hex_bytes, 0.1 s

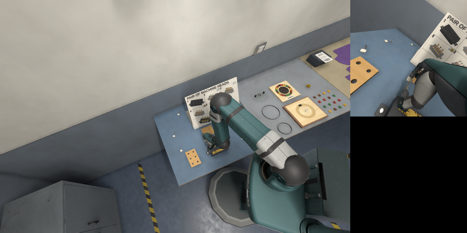R 79 1151 406, -14 99 -9, -40 2 91, 25, tips 16 20 106, 16 74 107, 6 45 63. Base. Camera 1205, -12 87 49, 99 13 0

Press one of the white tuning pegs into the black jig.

7C17A28067FC7FD818E74800800800800800800800800800800800800
